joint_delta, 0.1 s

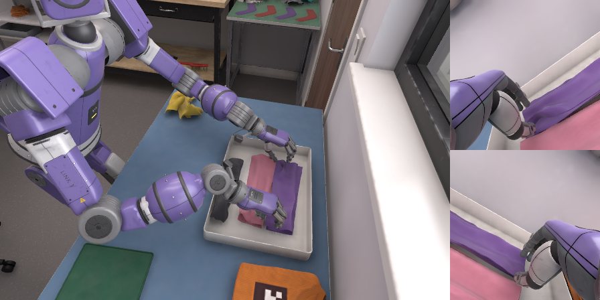R joints 52 21 -36 94 -1 -58 45, 616 -104 46, 31 7 -95, 95 -4 31, 29, tips 15 25 124, 21 69 125, 4 69 125, -13 69 121. L joints 57 28 -43 92 2 -55 49, 629 141 48, 33 0 -94, -94 1 -33, 31, tips 15 -24 124, 21 -70 125, 4 -70 126, -12 -70 122. Torso joints 431. Base. Camera 573 -595 762, -14 71 -69, 97 23 3

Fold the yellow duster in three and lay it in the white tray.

R503500501502505494497501t500500500i500500500m500501500r500500500 L504501499501511491494501t500501500i500500500m500501500r500500500
